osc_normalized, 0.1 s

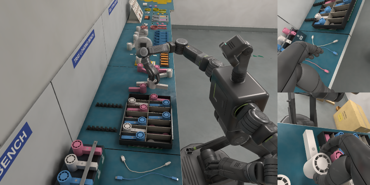R 411 -375 894, 0 0 -100, -65 76 0, 42, tips 15 17 124, 24 74 126, 6 74 125, -10 40 61, -21 40 55. L 276 440 1031, 0 0 -100, -62 78 0, 96, tips 15 12 123, 21 -106 124, 4 -106 125, -13 -107 122, -28 -104 102. Base. Camera 633 759 1736, -8 -77 -64, -100 10 0

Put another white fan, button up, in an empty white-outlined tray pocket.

[0.017, 0.130, 0.049, -0.008, 0.012, 0.002, 0.42, 0.000, 0.000, 0.000, 0.000, 0.000, 0.000, 0.000, 0.000, 0.000, 0.000, 0.000, 0.000, -0.002, 0.000, -0.007, 0.000, 0.000, 0.000, 0.000, 0.000, 0.000, -1.00, 0.000, 0.000, 0.000, 0.000, 0.000, 0.000, 0.000, 0.000, 0.000, 0.000, 0.000, 0.000, 0.000, 0.000, 0.000, 0.000, 0.000, 0.000]
